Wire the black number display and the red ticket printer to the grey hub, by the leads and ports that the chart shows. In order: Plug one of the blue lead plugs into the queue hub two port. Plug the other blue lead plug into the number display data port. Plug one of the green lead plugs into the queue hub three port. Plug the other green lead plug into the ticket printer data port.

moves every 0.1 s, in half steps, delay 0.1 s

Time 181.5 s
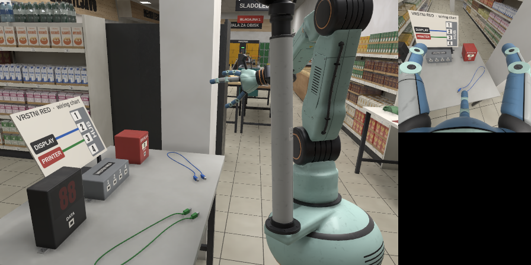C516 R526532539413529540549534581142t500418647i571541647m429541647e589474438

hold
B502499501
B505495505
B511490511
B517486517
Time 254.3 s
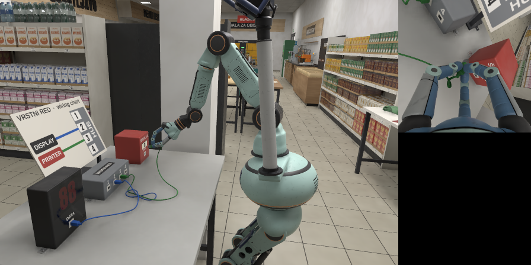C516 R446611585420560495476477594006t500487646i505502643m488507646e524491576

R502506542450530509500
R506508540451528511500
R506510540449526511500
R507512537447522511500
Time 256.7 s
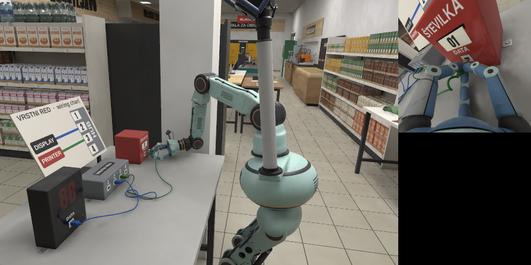C516 R438633613407516466498589546006t500487646i506502644m488507646e511539615

R491502500498496501500
R491500500
R492500502
R494500501
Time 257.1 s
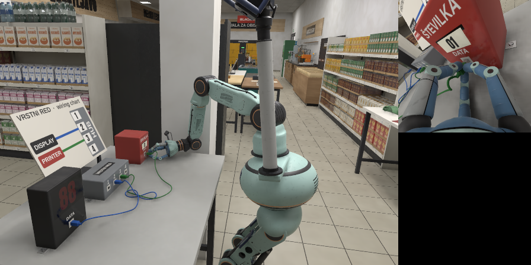C516 R437634613408514463495589545006t500487646i506502644m488507646e510543616

Rt499513493i499500500
hold
hold
R496500500499502498500t499520488i491496494m519482484
R494502501499502494500t499524485i486493490m524480479
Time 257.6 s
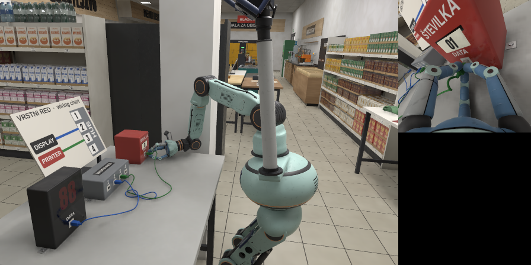C516 R436634613408514463495589545006t500487646i506502644m488507646e510543616

R489504501500500491500t499524485m524479479
R486504499500500491500t499523486m524479479
R483504498498502492500t499522486m523479480
R483504498t499522486
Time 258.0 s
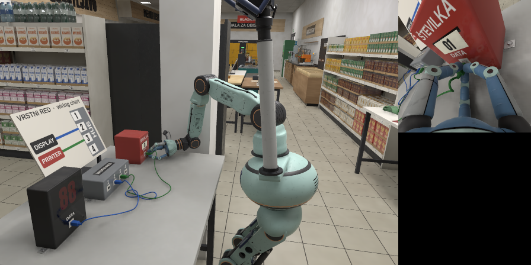C516 R435634613409518463500590544005t500488646i505502643m489507645e510541615

R478504498t499522486
R474504498t500520488i480490484m526485481
R471504497
R470504496
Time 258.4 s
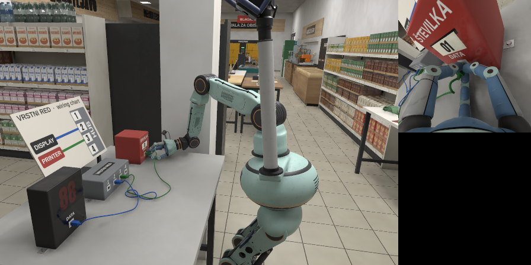C516 R435634614409519463502590543004t500488645i504501642m489508645e510541614

R476504493i485491489
Rt500514493i490494493m515483487
R484504491t500510496i495496497m511485491
Rt500492504i512506508m495494503
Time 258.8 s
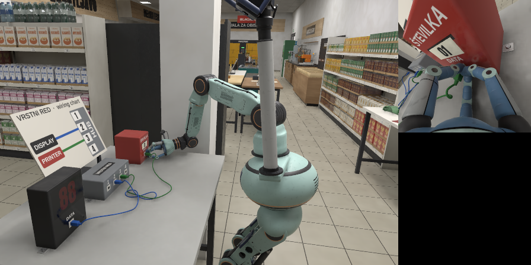C516 R432634614409519464502590543000t500491643i499500639m496511644e509541614

Rt500498501i506502505m499492499
R488504491502502499500t500499501i502501502m500496499
R496504488502504499500t500501500i496499497m500500499
R501504488504506498500t500499500i497500497m498501500
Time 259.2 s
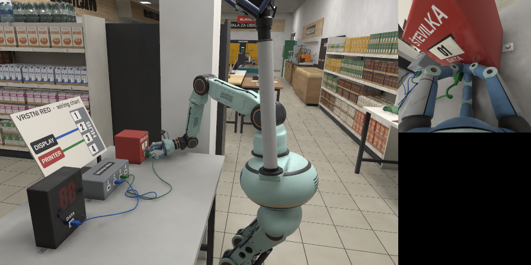C516 R432634614408519465502590544001t500490643i503501642m496511644e509541614

R501504490504508498500t500498500i499501498m496501500
R504502491504510498500t500498500
R510502493504512498500i498501498
R516502491504510498500
